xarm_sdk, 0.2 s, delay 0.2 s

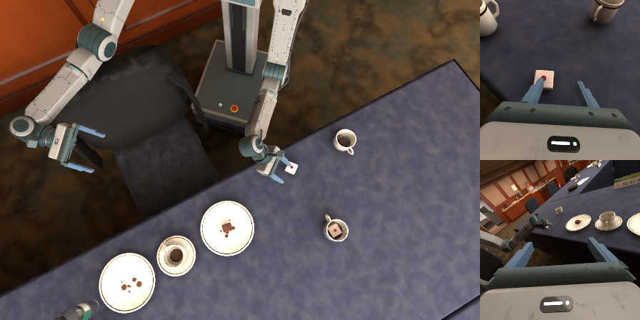R 790 -216 1022, 0 97 -26, 93 -10 -36, 110. L 618 397 785, 10 70 -70, 99 -15 -1, 65. Camera 909 312 1929, -24 -8 -97, -29 96 -1
right.set_servo_cartesian([790.3, -215.6, 1022.0, -126.2, -63.8, 33.4])
right.set_gripper_position(850)
left.set_servo_cartesian([617.5, 397.1, 784.5, -179.2, -45.2, 80.5])
left.set_gripper_position(505)

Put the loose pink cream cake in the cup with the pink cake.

right.set_servo_cartesian([791.6, -213.8, 1021.5, -126.3, -63.7, 33.5])
left.set_servo_cartesian([614.7, 393.4, 802.6, -179.7, -45.0, 80.7])
left.set_gripper_position(504)
